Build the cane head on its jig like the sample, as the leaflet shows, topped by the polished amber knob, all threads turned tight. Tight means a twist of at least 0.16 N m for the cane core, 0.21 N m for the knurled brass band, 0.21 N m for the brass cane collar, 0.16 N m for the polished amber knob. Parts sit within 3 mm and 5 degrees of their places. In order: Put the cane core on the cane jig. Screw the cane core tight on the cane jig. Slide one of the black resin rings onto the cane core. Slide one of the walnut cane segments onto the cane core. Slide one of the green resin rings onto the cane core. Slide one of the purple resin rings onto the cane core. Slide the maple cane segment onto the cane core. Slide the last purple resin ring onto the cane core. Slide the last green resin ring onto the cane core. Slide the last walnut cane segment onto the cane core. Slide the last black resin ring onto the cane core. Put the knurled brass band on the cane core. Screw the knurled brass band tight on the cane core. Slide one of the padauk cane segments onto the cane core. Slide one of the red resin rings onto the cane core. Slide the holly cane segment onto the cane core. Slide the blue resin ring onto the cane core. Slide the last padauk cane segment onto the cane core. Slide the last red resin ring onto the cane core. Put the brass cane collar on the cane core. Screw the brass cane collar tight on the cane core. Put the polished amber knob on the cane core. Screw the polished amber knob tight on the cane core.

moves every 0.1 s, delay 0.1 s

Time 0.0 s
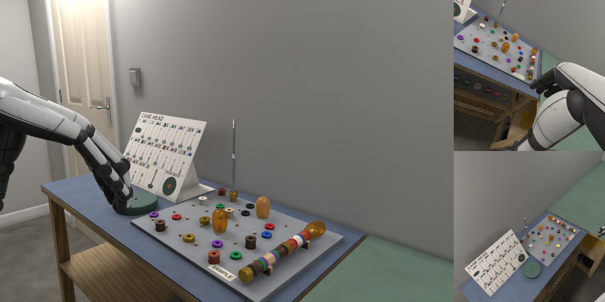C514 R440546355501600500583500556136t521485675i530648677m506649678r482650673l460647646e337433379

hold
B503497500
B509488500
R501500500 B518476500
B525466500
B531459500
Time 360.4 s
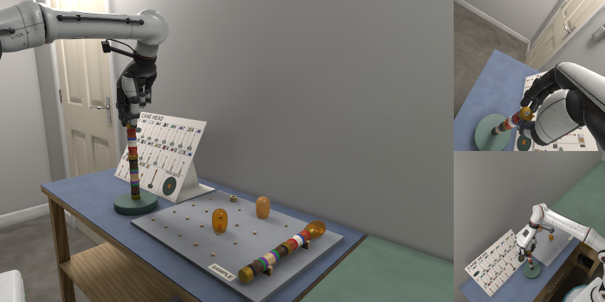C514 R425535494499600498450501587024t521543676i534588678m509588678r486557590l470556581e384488389

R499499497502534498500r500500496l501501497
R499499497501533498500i499495499r500501496l500501497
R499499498501531498500m499492498r499501496l500501497
R499499498501530498500
R499499498501528498500r499501496l500501497
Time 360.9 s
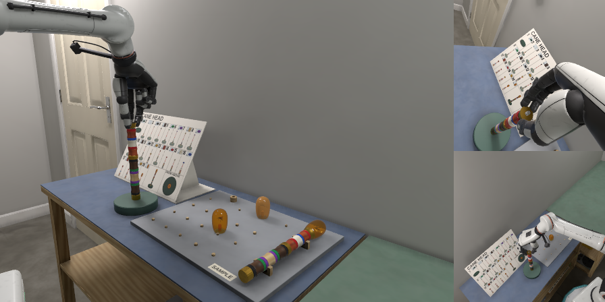C514 R424535494499600499513501599024t521543676i534588678m509588678r486558585l470558576e372485374

R499500498500528498500
R499499498500529499500
R499499499500530499500i499494498r500502498l500501499
R499499499499533499500
R499499499499535499500
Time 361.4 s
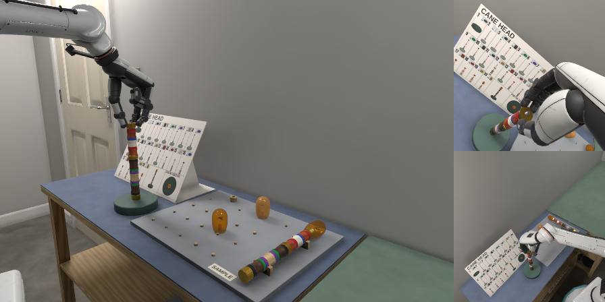C514 R424535494499600501564500577024t522543676i534588678m508588678r486559581l469559573e369485369

R499499499499540499500
R499499499498544499500
R499499500498544499500
R499499500498542499500
R499499500498539500500
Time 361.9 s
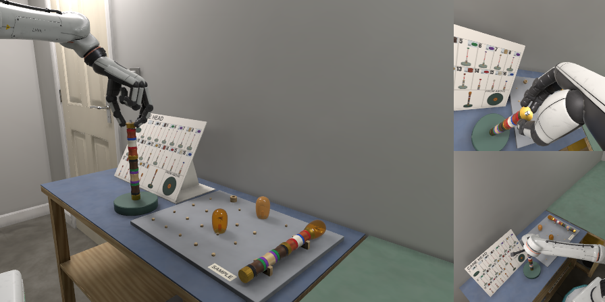C514 R424535494500600501599500511024t522543676i534588678m508588678r486560580l469560572e372486384

R499499500498536500500
R499499500498529500500
R499499500499520501500
R499499499499511501500
hold
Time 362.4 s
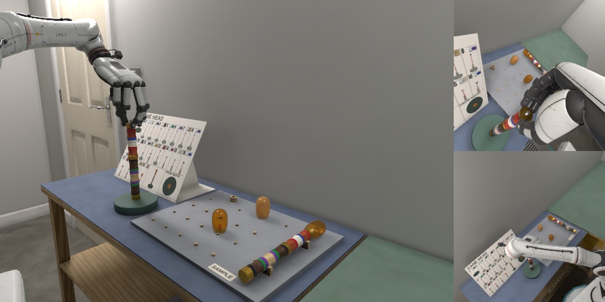C514 R424535494501600501588500452024t522543676i534588678m508588679r486560580l469560572e375492405

hold
R499498499
Rt500508498i499495499m500494497r500501499
Rt500503499i500498499m500497499
Rt500499500i500501500m500501500r500499500
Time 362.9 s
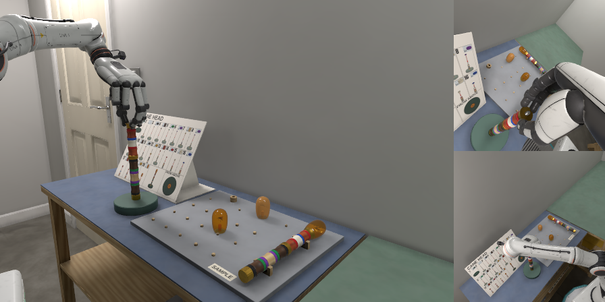C514 R424535494500600500586500450024t522543676i534589678m508589678r486561579l469560572e376493407

R499498499500499500500t500499500i500501500m500501500r500499500
R499499499500498500500t500498500i500502500m500502500
R499499499500497500500t500497500i500502500m500502500
R499499499501494500500t500495500i500505500m500505500r500500501l500499501
R499499498501488500500t500495500i499506500m500509499r500499506l501497504
R500499497500482500500r500499505l502496506
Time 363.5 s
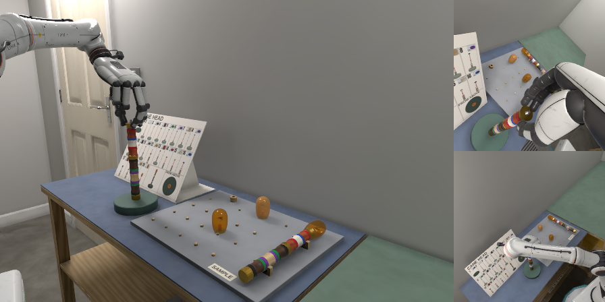C514 R423535495500600500589500455032t522539676i534593678m508593679r486560580l469560573e375492405

R500498498500474500500m500503499r500498509l500499506
R500499498501466500500t500499501i500501500l500499503
R500499497501462500500m500498500r500499506l500500502
R500498497501460501500l501500502
R500499498502457501500r500500503l501500502
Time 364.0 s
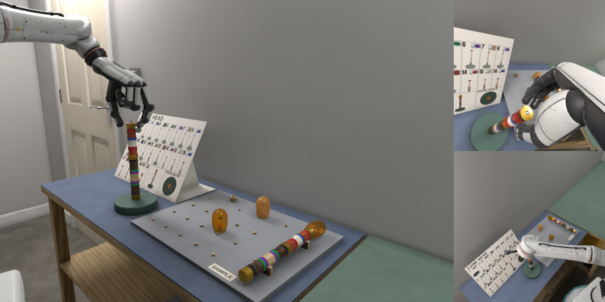C514 R424535494500600498600500507042t521535677i534598678m508599678r486557590l469556580e373486387

R500499498503456500500l500500502
R501498497503459500500l500500502
R501498497502463501500l500500502
R501498498502468501500
R501498499503471500500l501499502
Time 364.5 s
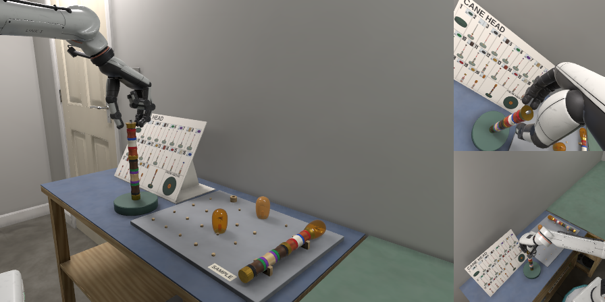C514 R423535494500600498565502576041t521535677i534598678m508598678r486557593l469556583e370485371

R502499498502473500500
R502500498501473501500
R501500499501472502500
R501499499501471501500
R502499499501471501500
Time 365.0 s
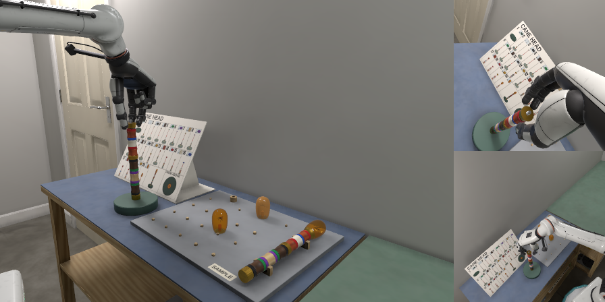C514 R424535494500600499516501599041t521535677i534598678m508598678r486557593l470555585e371485373

R502499499501469502500
R501500499500467502500
R501500499500466501500
R501500499500464501500
R501499499499463502500
